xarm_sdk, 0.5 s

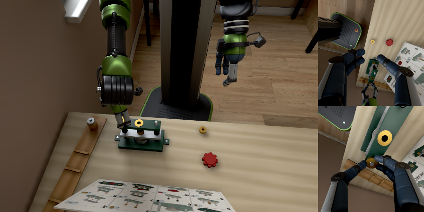R 505 -78 893, 0 0 -100, 73 68 0, 17, tips 0 -17 144, 12 16 146, -12 17 146. L 359 220 1046, 0 0 -100, 93 38 0, 28, tips 0 23 145, 12 -22 146, -12 -22 147. Base. Camera 869 190 1542, -56 -20 -80, -31 95 -2
right.set_servo_cartesian([505.3, -78.3, 893.2, -179.7, 0.1, 133.0])
right.set_gripper_position(115)
right.move_thumb(0.0, -17.4, 144.3)
right.move_index(11.5, 16.3, 146.4)
right.move_middle(-11.5, 17.3, 146.3)
left.set_servo_cartesian([359.4, 219.8, 1045.8, 179.9, -0.1, 112.0])
left.set_gripper_position(187)
left.move_thumb(0.0, 23.1, 145.3)
left.move_index(11.5, -21.7, 146.2)
left.move_middle(-11.5, -21.8, 146.7)
base.move(0.0, 0.0, 0.0)

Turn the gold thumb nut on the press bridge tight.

right.set_servo_cartesian([505.0, -79.0, 893.5, -179.9, 0.0, 137.2])
right.set_gripper_position(15)
right.move_thumb(0.0, -7.8, 140.2)
right.move_index(11.5, 8.2, 143.4)
right.move_middle(-11.5, 8.6, 143.3)
left.set_servo_cartesian([362.0, 217.2, 1024.6, 179.9, -0.1, 112.3])
left.set_gripper_position(260)
left.move_thumb(0.0, 29.1, 145.3)
left.move_index(11.5, -27.7, 146.2)
left.move_middle(-11.5, -27.8, 146.7)
base.move(0.1, -0.1, 0.0)
